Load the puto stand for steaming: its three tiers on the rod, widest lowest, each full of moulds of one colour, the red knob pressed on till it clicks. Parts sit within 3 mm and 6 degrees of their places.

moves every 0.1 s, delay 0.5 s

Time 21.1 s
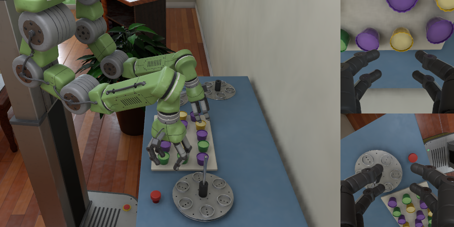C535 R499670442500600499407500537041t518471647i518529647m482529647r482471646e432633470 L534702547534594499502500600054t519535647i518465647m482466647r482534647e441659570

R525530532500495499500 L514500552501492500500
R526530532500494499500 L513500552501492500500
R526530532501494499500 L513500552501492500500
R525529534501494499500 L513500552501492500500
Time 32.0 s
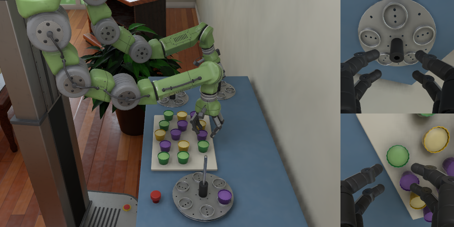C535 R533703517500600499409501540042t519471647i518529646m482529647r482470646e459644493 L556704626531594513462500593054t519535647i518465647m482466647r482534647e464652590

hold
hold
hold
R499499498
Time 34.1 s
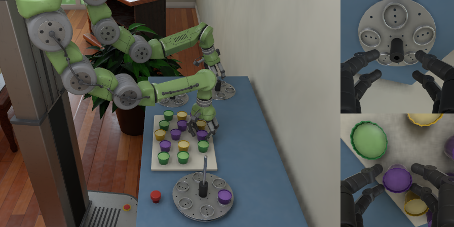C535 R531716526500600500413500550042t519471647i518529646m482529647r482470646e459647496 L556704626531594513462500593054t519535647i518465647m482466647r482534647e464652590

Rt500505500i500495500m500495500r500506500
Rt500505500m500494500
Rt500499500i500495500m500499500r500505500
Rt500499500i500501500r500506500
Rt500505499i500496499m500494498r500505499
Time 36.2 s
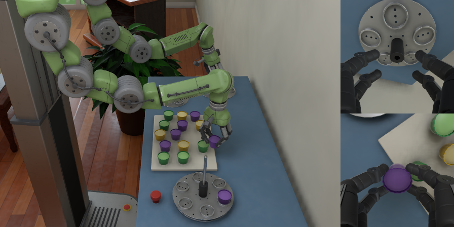C535 R542702494500600500414500551025t519480646i518521646m482521647r482480646e465643484 L556704626531594513462500593054t519535647i518465647m482466647r482534647e464652590

R507498446
R501499446
R496498446
R490499447500501500500
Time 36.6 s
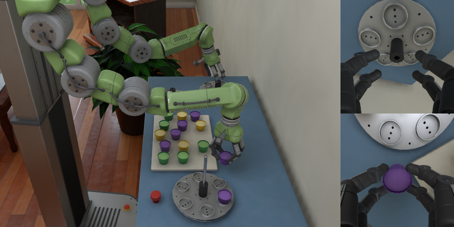C535 R548702474500600500414500551025t519480646i518521646m482521647r482480646e470639477 L556704626531594513462500593054t519535647i518465647m482466647r482534647e464652590

R479499453
R466499461
R456499478
R453501493
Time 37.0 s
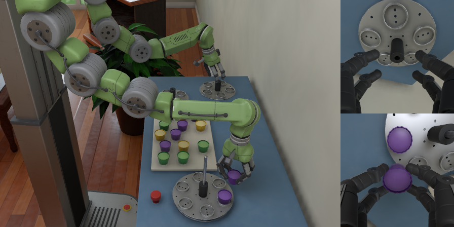C535 R551702447500600500414500551025t519480646i518521646m482521647r482480646e475633464 L556704626531594513462500593054t519535647i518465647m482466647r482534647e464651590

R464507500
R481512502
R493510501
hold
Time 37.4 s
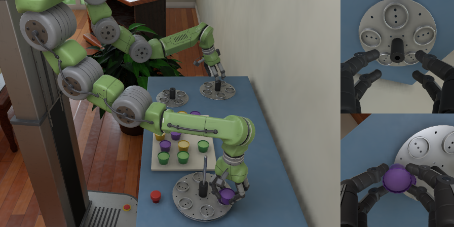C535 R538702430500600500414500551025t519480646i518521646m482521647r482480646e465638458 L556704626531594513462500593054t519535647i518465647m482466647r482534647e464651590

hold
hold
hold
hold
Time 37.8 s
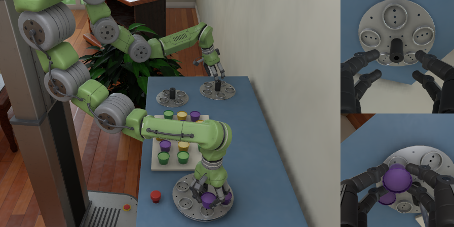C535 R528705431500600500414500551025t519480646i518521646m482521647r482480646e456644460 L555703626531594513462500593054t519535647i518465647m482466647r482534647e464651590

R498499501
hold
R499499501
hold
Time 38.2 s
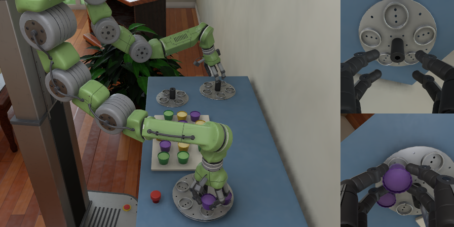C535 R528706430500600500414500551025t519480646i518521646m482521647r482480646e456644460 L556704626531594513462500593054t519535647i518465647m482466647r482534647e464651590

hold
hold
R499506500
R500514500
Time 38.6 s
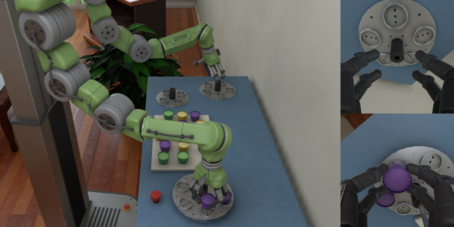C535 R528706431500600500414500551025t519480646i518521646m482521647r482480646e456644460 L556704626531594513462500593054t519535647i518465647m482466647r482534647e464651590

R500515500
R499513500
R499510500
R498508500
R498504500
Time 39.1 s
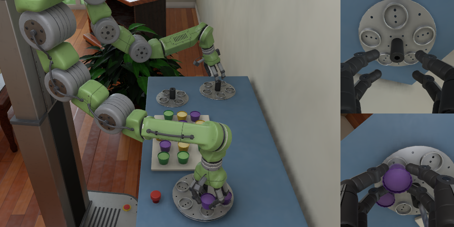C535 R528707431500600500414500551025t519480646i518521646m482521647r482480646e456644460 L556704626531594513462500593054t519535647i518465647m482466647r482534647e464651590

Rt499509497i501487495m501486495r501512496
hold
hold
hold
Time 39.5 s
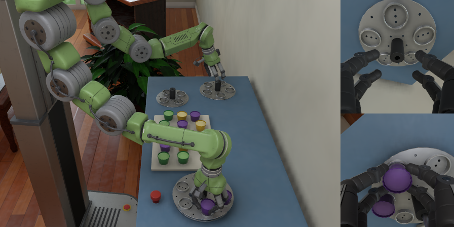C535 R528713431500600500414500551025t519480646i518521646m482521647r482480646e457646460 L556704626531594513462500593054t519535647i518465647m482466647r482534647e464651590

hold
R500500500
Ri501487496m501486495r501511497
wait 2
Rt500505498i500494498m500493498r500506498
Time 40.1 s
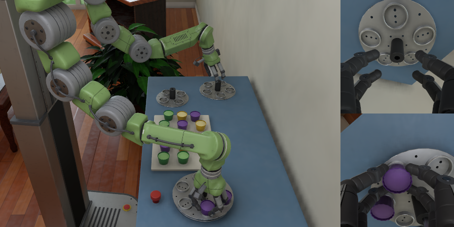C535 R528714431500600500414500551024t519480646i518521646m482521646r482480646e456646460 L556704626531594513462500593054t519535647i518465647m482466647r482534647e464651590

Rt500501500i500500501m500500501r500501500
Rt500499500i500501500m500501500r500499500
Rt500498500i500501500m500501500r500499500
Ri500502499m500502499r500498499
Rt500497500i500503500m500503500r500497500
Rt499493500i500508500m500507500r500493500
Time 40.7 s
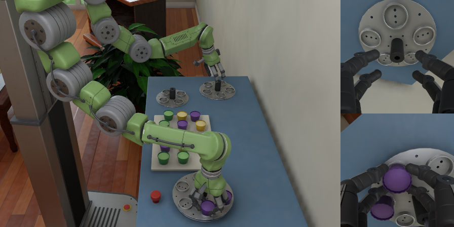C535 R528714431500600500414500551025t519479646i518521646m482521646r482479646e457646460 L556704626531594513462500593054t519535647i518465647m482466647r482534647e464651590

hold
Ri500504500m500504500
Rt500499500
R499493500
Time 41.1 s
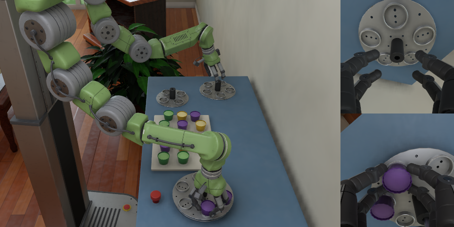C535 R528714431500600500414500551030t519477647i518523646m482523647r482477646e457646460 L556704626531594513462500593054t519535647i518465647m482466647r482534647e464651590

R499483500500501500500
R493475502500502500500
R482470507500504500500
R470476512500505500500
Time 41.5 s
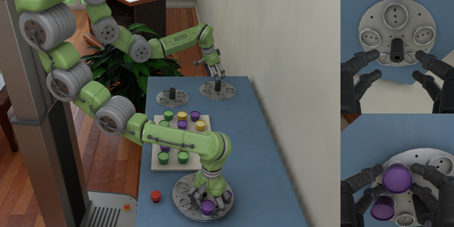C535 R528714431500600500414500551043t518470647i518529646m482529647r482471647e457646460 L556704626531594513462500593054t519535647i518465647m482466647r482534647e464651590

R459489517500505500500
R454498523500505501500
R456500528501506501500
R463501535501506501500
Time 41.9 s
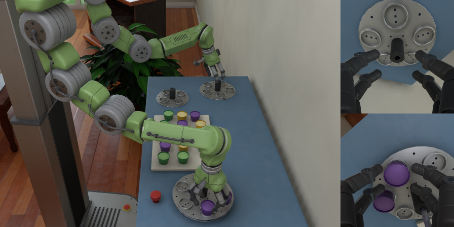C535 R526706432500600500415500553043t518471647i518529646m482529647r482471647e453646462 L556704626531594513462500593054t519535647i518465647m482466647r482534647e464651590

R474502543500505501500
R485502548500505501500
R495501551501506501500
R502501552501506501500
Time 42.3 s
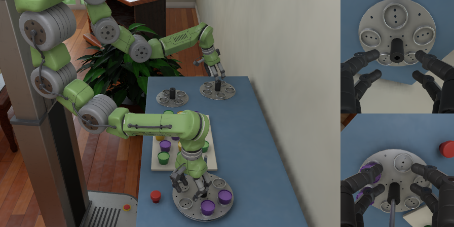C535 R509701440501600499420501560043t518471647i518529646m482529647r482471647e435650469 L556703626531594513462500593054t519535647i518465647m482466647r482534647e464651590

R504501552501505500500
R505501553501505500500
R505501552501505500500
R505501552501506500500
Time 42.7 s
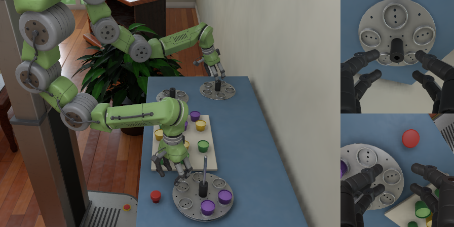C535 R500702459501600499425501566043t518471647i518529646m482529647r482471647e425653476 L556704626531594513462500593054t519535647i518465647m482466647r482534647e464651590

R504501552501506500500
R505500552501505500500
R505500552501505500500
R504501551502505500500
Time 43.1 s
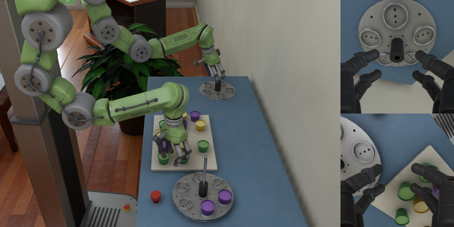C535 R502702482500600499431501572043t518471647i518529646m482529647r482471647e427654479 L556704626531594513462500593054t519535647i518465647m482466647r482534647e464651590

R501503550502505499500
R499504543501505499500
R496504532501504500500
R496503519
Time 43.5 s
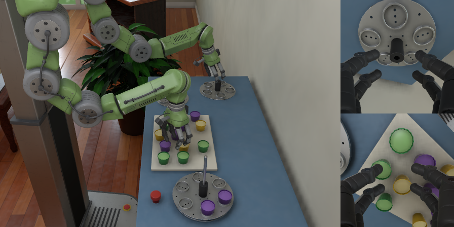C535 R504703504500600499437501578043t518471647i518529646m482529647r482471647e433654484 L556704626531594513462500593054t519535647i518465647m482466647r482534647e464651590

hold
hold
hold
hold
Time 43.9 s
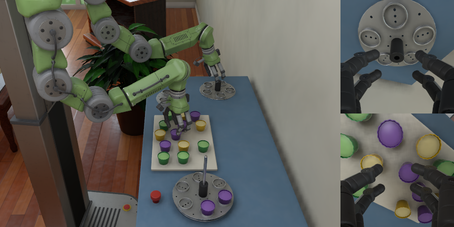C535 R505704523500600499443501582043t518471647i518529646m482529647r482471647e437654489 L556704626531594513462500593054t519535647i518465647m482466647r482534647e464651590

R499507500
R499514500
R499518499
R499519499
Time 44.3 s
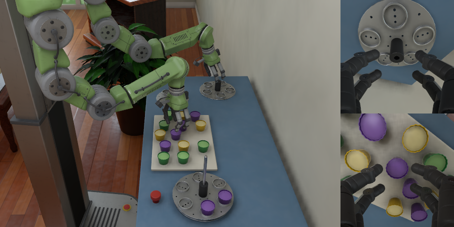C535 R504705528500600500444500583043t518471647i518529646m482529647r482471647e438655491 L556704626531594513462500593054t519535647i518465647m482466647r482534647e464651590

R499517499
R499514499
R499507499
R498502499
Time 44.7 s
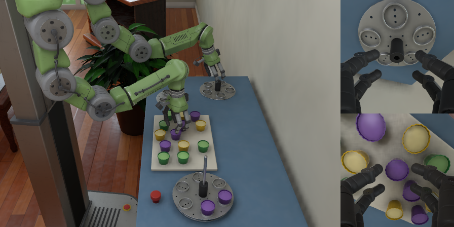C535 R505708528500600500444500583043t518471647i518529646m482529647r482471647e438655491 L556704626531594513462500593054t519535647i518465647m482466647r482534647e464651590

hold
hold
Rt500503500i500498500m500497500r500503500
Rt500505500i500496500m500495500r500505500
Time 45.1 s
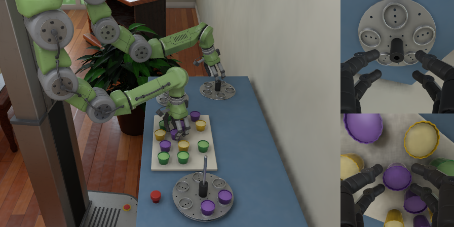C535 R505716528500600500444500583043t518471647i518529646m482529647r482471647e437657490 L556704626531594513462500593054t519535647i518465647m482466647r482534647e464651590

Rt500505500m500495500
Rt500505500i500496500m500495500r500505500
Rt500505500i500496500m500495500r500505500
Rt500505500i500496500m500495500r500505500
Rt500499500i500496501m500499500r500505500
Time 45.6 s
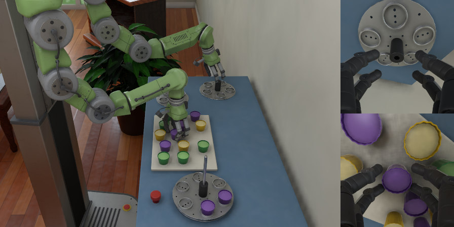C535 R504716528500600500444500583040t518472647i518529646m482528647r482472647e437657490 L556704626531594513462500593054t519535647i518465647m482466647r482534647e464651590

Rt500499500i500499501r500505500
Rt500504499i500496499m500494498r500504499
Rt500509498i500491497m500488497r500509497
R499498499
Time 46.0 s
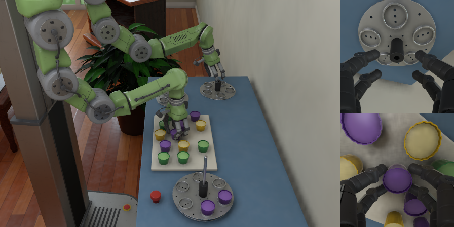C535 R504716528500600500444500583030t518478647i518524646m482523647r482478647e437657490 L556704626531594513462500593054t519535647i518465647m482466647r482534647e464651590

R499489499500501500500m500489497r500509497
R500478498500502500500r500509497
R500469489500505500500
R500467478500508500500t500507497i500491497m500489496r500510496
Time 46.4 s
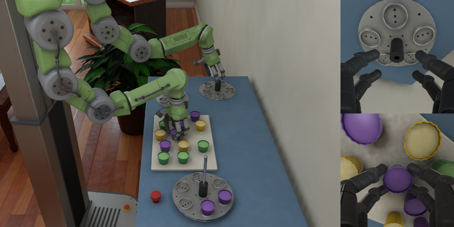C535 R504716528500600500444500583029t518478647i518523647m482523647r482479647e437657490 L556704626531594513462500593054t519535647i518465647m482466647r482534647e464651590

R501479463500509500500t500508497i500489496m500487496r500511496
R503492451500510500500t500509497i500488496m500486496r500512496
R503498445499510500500m500486495r500512496
R503499445499510500500
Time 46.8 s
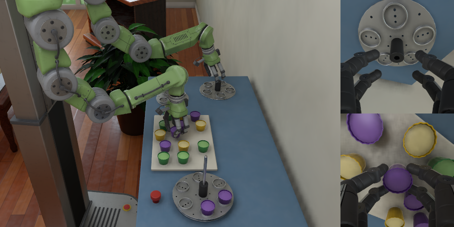C535 R504712528500600500445500584026t519479647i518522646m482521647r482480647e437656490 L556704626531594513462500593054t519535647i518465647m482466647r482534647e464651590

R503500445499510500500
R503500445499510500500e497496489 Le501501500
R503499446499510500500
R502499445499510500500
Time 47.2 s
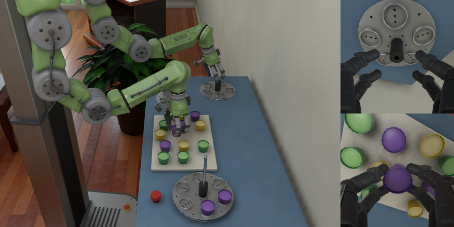C535 R506702510500600501459500591026t519480646i518522646m482521647r482481646e434655484 L556704626531594513462500593054t519535647i518465647m482466647r482534647e464651590

R502500445499510500500
R503499445499509500500
R503499446500509500500
R503499446500510500500
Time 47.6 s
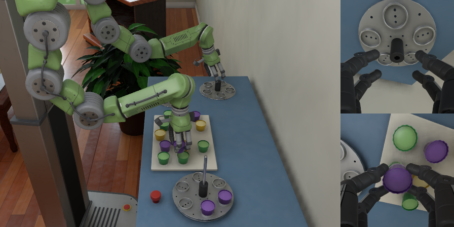C535 R507702486500600500473500596025t519480646i518521646m482521646r482481646e432655478 L556703626531594513462500593054t519535647i518465647m482466647r482534647e464651590

R503500447499510500500
R503501451498509500500
R501506466499506500500
R500511482
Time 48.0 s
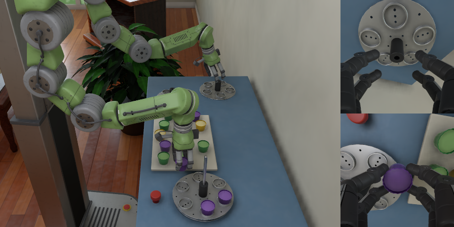C535 R509702466500600500485500599025t519480646i518521646m482521646r482481646e433654475 L556704626531594513462500593054t519535647i518465647m482466647r482534647e464651590

R500509494
hold
hold
hold
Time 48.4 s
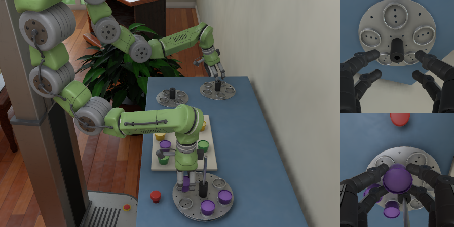C535 R511703441500600500501500600025t519480646i518521646m482521646r482481646e440653468 L556704626531594513462500593054t519535647i518465647m482466647r482534647e464651590

R500506499
R500513499
R500515499
R500513500
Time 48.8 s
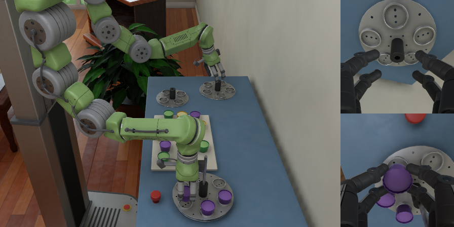C535 R511706439500600500502500600025t519480646i518521646m482521646r482481646e440653467 L556704626531594513462500593054t519535647i518465647m482466647r482534647e464651590

R499511500
R499508500
R499504499
hold
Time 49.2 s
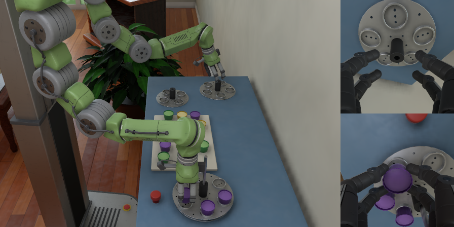C535 R511710438500600500501500600025t519480646i518521646m482521646r482481646e440654467 L556704626531594513462500593054t519535647i518465647m482466647r482534647e464651590

hold
Rt499507498i501492498m501490497r501509497
Rt500502499i500497499m500497499r500503499
Rt500499500i500501500m500501500r500499500
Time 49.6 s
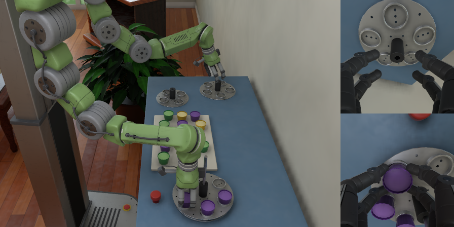C535 R511714438500600500501500600025t519480646i518521646m482521646r482481646e440655467 L556704626531594513462500593054t519535647i518465647m482466647r482534647e464651590

Rt500499500i500501500m500501500r500499500
Rt500498500i500502500m500501500r500498500
Rt500498500i500502500m500502500r500498500
Rt500494500i500506500m500506500r500493500
Rt500493500i500507500m500507500r500493500
Rt499495500i500505500m500505500
Ri500501500
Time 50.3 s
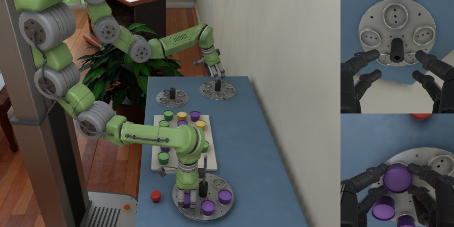C535 R511714438500600500501500600029t519478647i518523646m482522646r482479646e440655467 L556704626531594513462500593054t519535647i518465647m482466647r482534647e464651590

R499497500
R499487500
R498477503
R495472514500501500500
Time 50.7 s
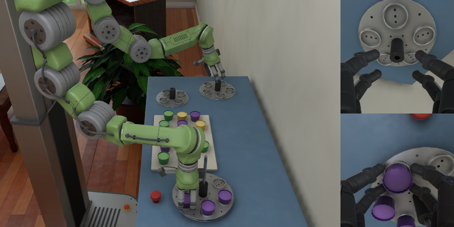C535 R511714438500600500501500600042t519471647i518530646m482529647r482472646e440655467 L556704626531594513462500593054t519535647i518465647m482466647r482534647e464651590

R492474528
R489484541
R486495550
R486500553
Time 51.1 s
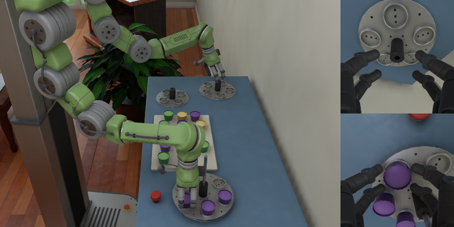C535 R511711438500600500502500600042t518471647i518529646m482529647r482471646e440655467 L556704626531594513462500593054t519535647i518465647m482466647r482534647e464651590

R486501553
R486501553501501500500
R486501553
R486501553
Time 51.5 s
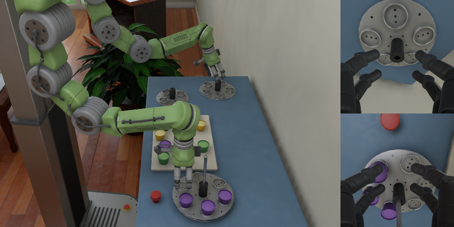C535 R508702452501600500502500600042t518471647i518529646m482529647r482471646e435654471 L556704626531594513462500593054t519535647i518465647m482466647r482534647e464651590

R486502553
R486503553
R486504550
R489504540
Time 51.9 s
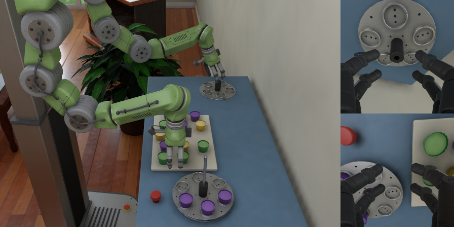C535 R502702476501600499503501600042t518471647i518529646m482529647r482471646e427656477 L556704626531594513462500593054t519535647i518465647m482466647r482534647e464651590

R492504527501501500500
R496503513
hold
R499500500
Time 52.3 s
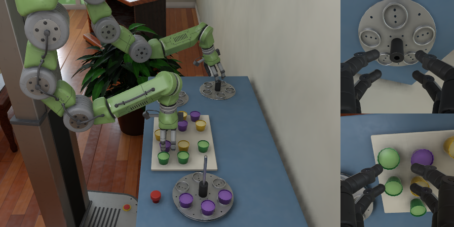C535 R495703501501600499503501600042t518471647i518529646m482529647r482471646e423658480 L556704626531594513462500593054t519535647i518465647m482466647r482534647e464651590

hold
R499500499
R499506499
R499514500
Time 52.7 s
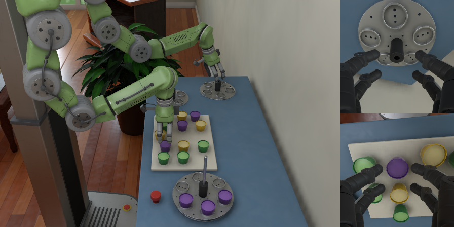C535 R494705509500600499504501600042t518471647i518529646m482529647r482471646e423659481 L556704626531594513462500593054t519535647i518465647m482466647r482534647e464651590

R500518500
R500519499
R499517499
R499514499
R498508499
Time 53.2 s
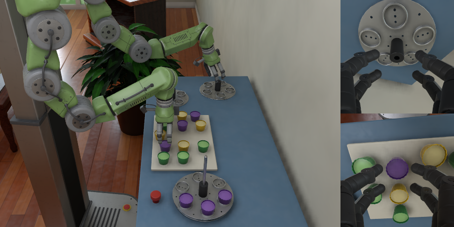C535 R493706509500600500504500600042t518471647i518529646m482529647r482471646e423659481 L556704626531594513462500593054t519535647i518465647m482466647r482534647e464651590

hold
hold
hold
hold
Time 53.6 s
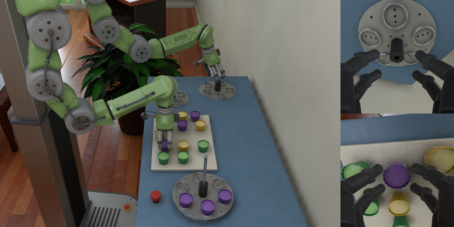C535 R494714509500600500504500600042t518471647i518529646m482529647r482471646e422661481 L556704626531594513462500593054t519535647i518465647m482466647r482534647e464651590

hold
Rt500505500i500495500m500495500r500505500
hold
Rt500505500m500495500
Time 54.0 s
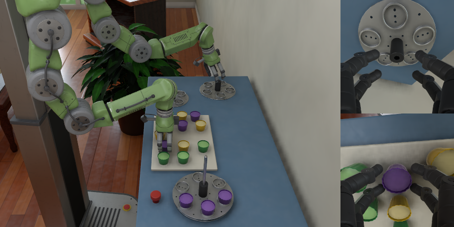C535 R494716509500600500504500600042t518471647i518529646m482529647r482471646e422661480 L556704626531594513462500593054t519535647i518465647m482466647r482534647e464651590

Rt500505500i500496500m500495500r500505500
Rt500505500i500496500m500495500r500505500
Rt500505500i500496500m500495500
Rt500501500i500499500m500499500r500501500
Rt500504498i500494498m500494498r500506498
Rt500507497i500489496m500488496r500511496
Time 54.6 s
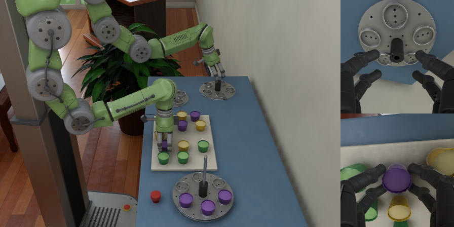C535 R494716509500600500504500600032t518476647i518524646m482524647r482476646e422661480 L556704626531594513462500593054t519535647i518465647m482466647r482534647e464651590

Rt500510496i500486495m500486495r500513495
R499494500t500509497i500487496
R499483500500499500500
R501473494500498500500
R504466485500497500500
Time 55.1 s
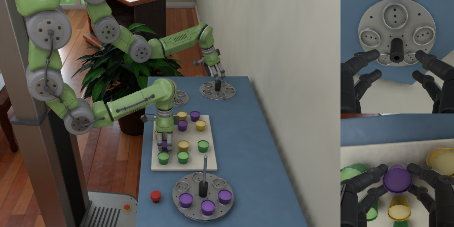C535 R494716509500600500504500600027t518479646i518522646m482522647r482479646e422661480 L556704626531594513462500593054t519535647i518465647m482466647r482534647e464651590

R507472472500496501500r500512497
R511486458500496501500
R514496449500496500500
R515499447499496500500
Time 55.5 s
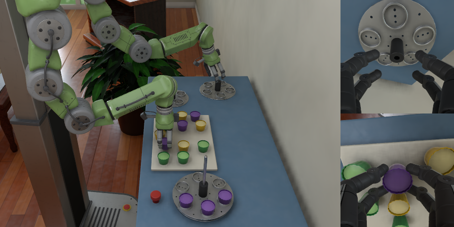C535 R494712509500600500503500600025t518480646i518521646m482521646r482480646e422661481 L556704626531594513462500593054t519535647i518465647m482466647r482534647e464651590

R515499447499496500500 L499499499
R514499448499496500500
R514499448499496499500
R514499449499496499500
